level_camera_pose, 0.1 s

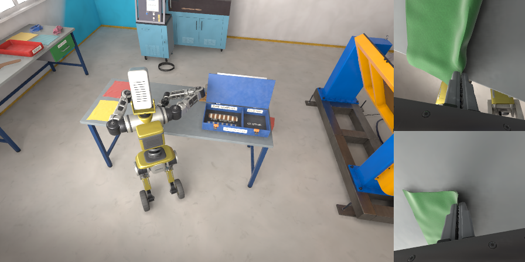R -297 1363 1497, -34 94 4, 93 34 -14, 2. L -326 1363 1286, -34 94 5, 93 35 -13, 2. Base. Camera 1386, 2 73 68, 100 -2 0
R426841624466594504593534486002 L418841572466594505593535487002 B500500500

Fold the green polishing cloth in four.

R426841624466594504593534486028 L418841572466594505593535487028
